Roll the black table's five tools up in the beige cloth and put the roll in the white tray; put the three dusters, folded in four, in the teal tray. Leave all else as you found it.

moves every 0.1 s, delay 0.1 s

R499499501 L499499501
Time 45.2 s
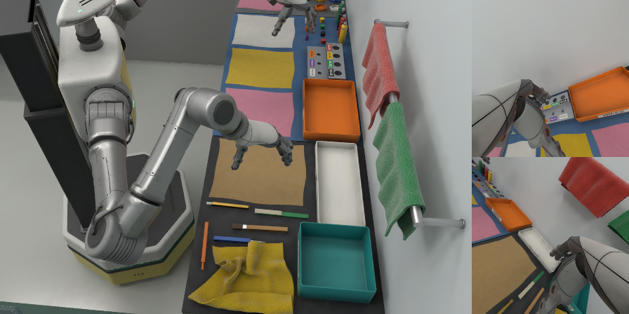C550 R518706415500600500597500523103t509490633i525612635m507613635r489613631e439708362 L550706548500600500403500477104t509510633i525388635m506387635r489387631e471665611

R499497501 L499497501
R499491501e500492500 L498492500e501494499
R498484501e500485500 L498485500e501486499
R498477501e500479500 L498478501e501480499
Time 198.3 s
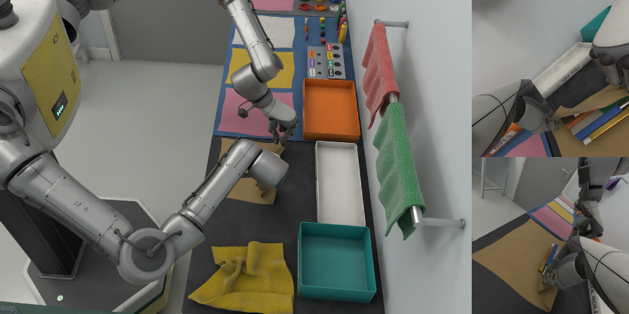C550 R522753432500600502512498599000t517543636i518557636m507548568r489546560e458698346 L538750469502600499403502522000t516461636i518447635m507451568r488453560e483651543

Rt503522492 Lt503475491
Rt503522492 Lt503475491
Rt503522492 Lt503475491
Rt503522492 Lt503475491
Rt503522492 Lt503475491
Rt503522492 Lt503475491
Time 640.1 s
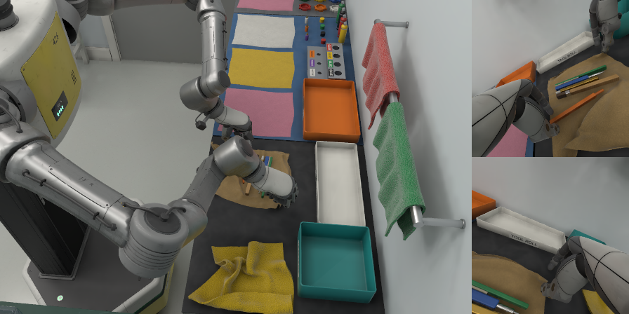C550 R534751418507598516595498470017t515528634i517575636m507547580r489543571e466673342 L505756469504600494400503492009t516467634i517431636m507453580r489457571e477671551

L499502500m500500501r500500501
L499502500m500500501r500500501
L499502500i500499500
L499502500
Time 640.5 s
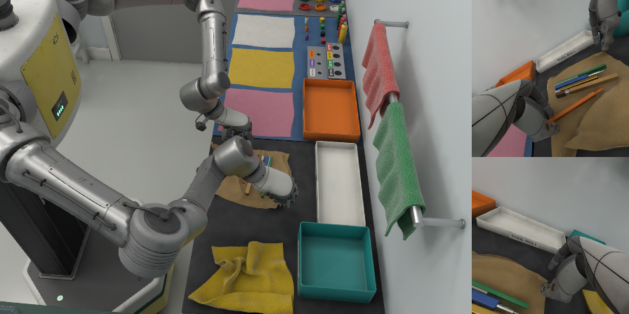C550 R534751418507598516595498470017t515528634i517575636m507547580r489543571e466673342 L505757469504600493400503492008t516466634i516431636m507453581r489457572e477672550

hold
L500500500
hold
hold
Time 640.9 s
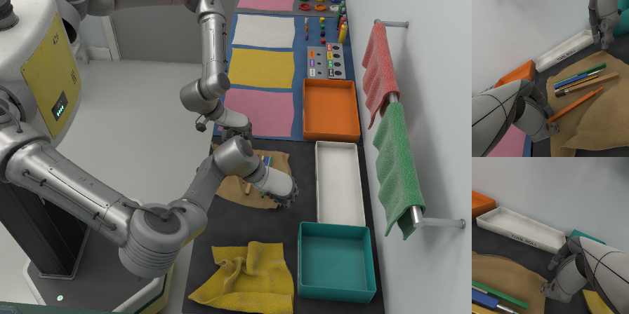C550 R534751418507598516595498470017t515528634i517575636m507547580r489543571e466673342 L506758469504600493400503492008t516466634i516431635m507453581r489457572e477672550

Li500501500
hold
Lt501496500i500503500
Lt501495500i500505500
Lt501495500i501505500
Lt501495500i501505500
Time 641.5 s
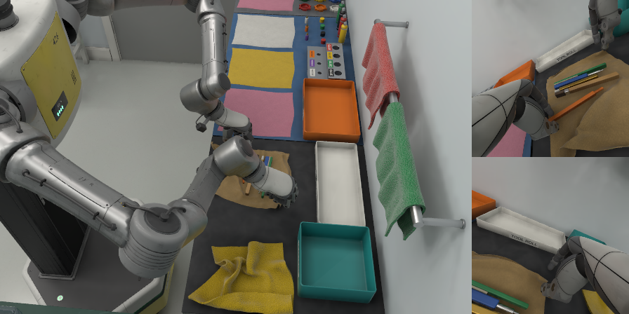C550 R534751418507598516595498470017t515528634i517575636m507547580r489543571e466673342 L506758469504600493400503492002t516462634i517436636m507453581r489457572e477672550

Lt501495500i501505500
Lt501495500i500505500
Lt500496499i500505499m500500499r500500499
Lt501491497i501510497m500500497r500500498
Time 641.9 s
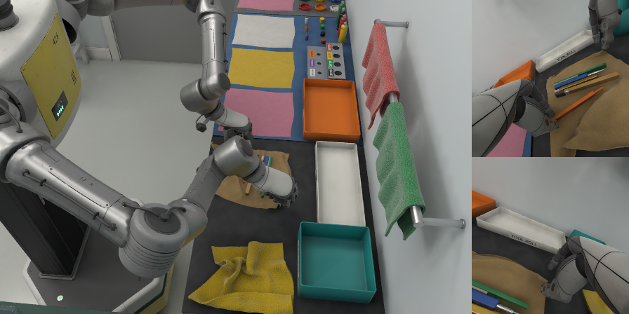C550 R534751418507598516595498470017t515528634i517575636m507547580r489543571e466673342 L506758469504600493400503492000t517460635i517438636m507453580r489457572e477672550

Lt502486495i503515495m500500496r500500497
Lt502485495r500500497
Lt501486496m500500497r500500497
Lt502486496m500500497r500500497
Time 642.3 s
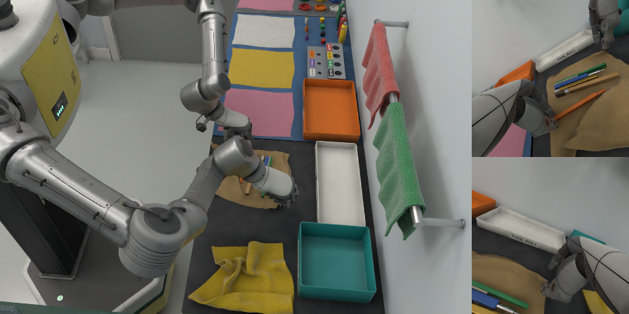C550 R534751418507598516595498470017t515528634i517575636m507547580r489543571e466673342 L506758469504600493400503492000t517459635i518439636m507453576r489457568e477672550

Lt501486496m500500497r500500497
Lt501486495m500500497r500500497
hold
Lt501486495m500500497r500499497
hold
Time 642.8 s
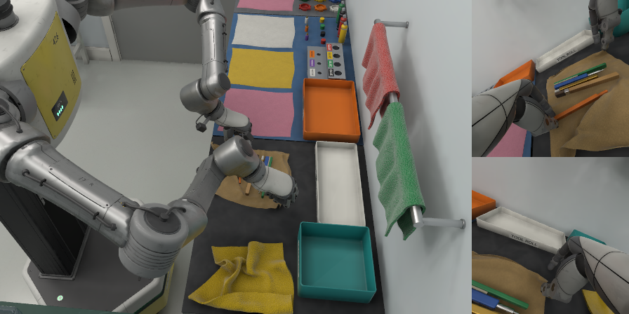C550 R534751418507598516595498470017t515528634i517575636m507547580r489543571e466673342 L506758469504600493400503492000t517459635i518439636m507453572r489457564e477672550

Lt501486496m500500497r500499498
hold
L499499499t501486496m500499498r500499498
Lt501486495m500499498
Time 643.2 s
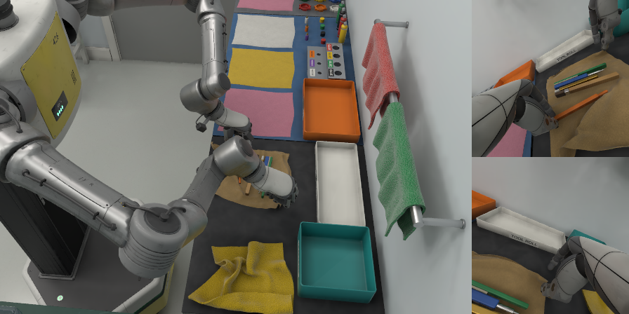C550 R534751418507598516595498470017t515528634i517575636m507547580r489543571e466673342 L506758469504600493400503492000t517459635i518439636m507453569r489455561e477672550

L501498498500502500500
L502497497500503500500t501486495i501515495m500499499r500498500
L503497496500503500500
L503497495500504500500
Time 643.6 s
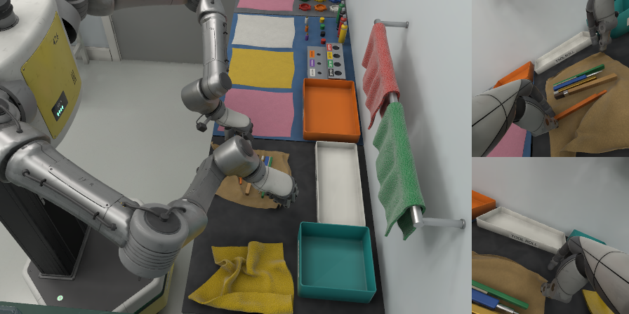C550 R534751418507598516595498470017t515528634i517575636m507547580r489543571e466673342 L507757468503600494400503495000t517459635i517439636m507451567r489453560e477671550

L504498494500505500500
L505498493500506500500
L506499493499506500500t502486496
L506499492499506500500t501486496
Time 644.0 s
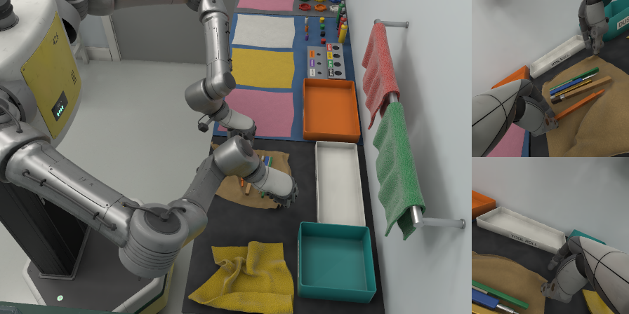C550 R534751418507598516595498470017t515528634i517575636m507547580r489543571e466673342 L509757465503600493400503503000t517459635i517439636m507451567r489453561e478670549

L506499492500506500500t501486496
L506499493500507500500t501485495
L505499493500506500500t501485495
L505499494500505500500t501485495
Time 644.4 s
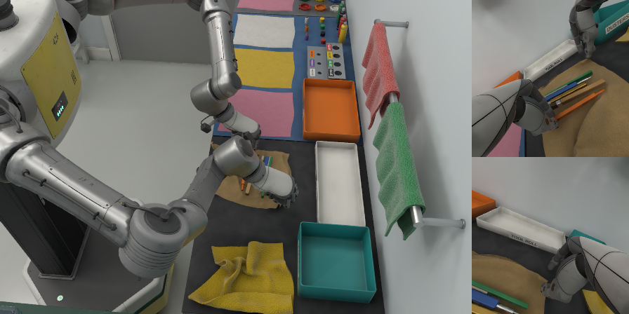C550 R534751418507598516595498470017t515528634i517575636m507547580r489543571e466673342 L512757462502600493401502512000t517459635i517439636m507451567r489453561e479668547

L503500495t501486495
L502501497499502499500t501486495
L500501499t501486495
Lt501486495
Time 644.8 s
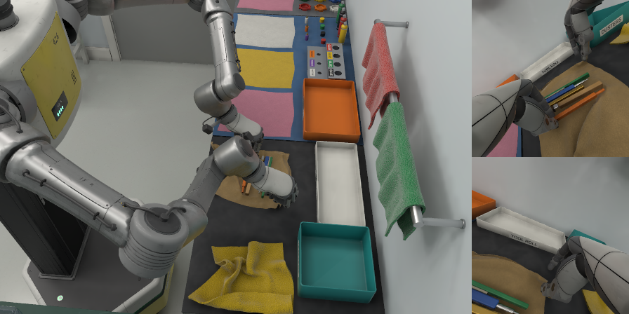C550 R534751418507598516595498470017t515528634i517575636m507547580r489543571e466673342 L513758461502600493401503516000t517459635i517439636m507451567r489453561e479669547

L499500500t501486495
Lt501486495
Lt501485495
Lt501485496
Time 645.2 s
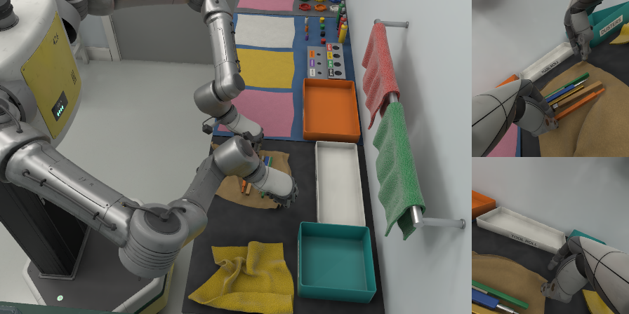C550 R534751418507598516595498470017t515528634i517575636m507547580r489543571e466673342 L513758461502600492401503516000t517459635i517439636m507451567r489453561e479669547

Lt501485496
Lt501485495
Lt502485495
Lt502484495i503515495
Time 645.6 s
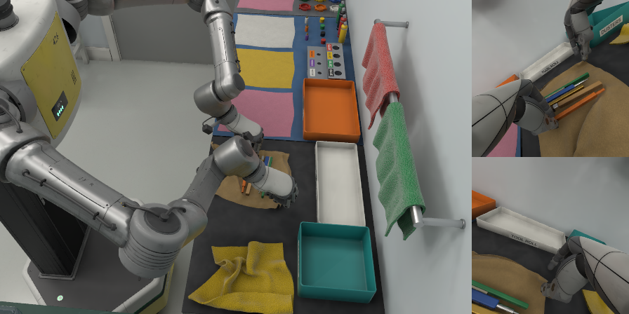C550 R534751418507598516595498470017t515528634i517575636m507547580r489543571e466673342 L513758461502600492401503516000t517459635i517439636m507451567r489453561e479669547

Lt502485495
hold
hold
hold
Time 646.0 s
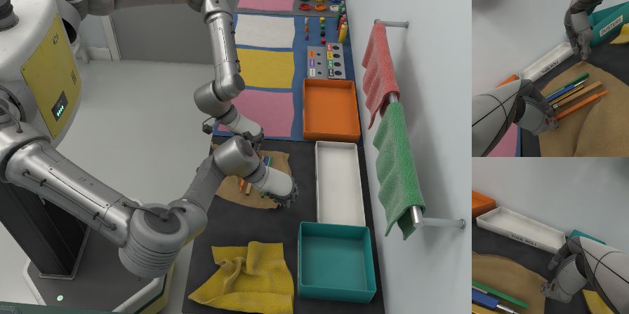C550 R534751418507598516595498470017t515528634i517575636m507547580r489543571e466673342 L513758461502600492401503516000t517459635i518439637m507451567r489453561e479669547

Lt502486495
Lt501493498i501507498
Lt500501500i500499500
hold
Li500499500
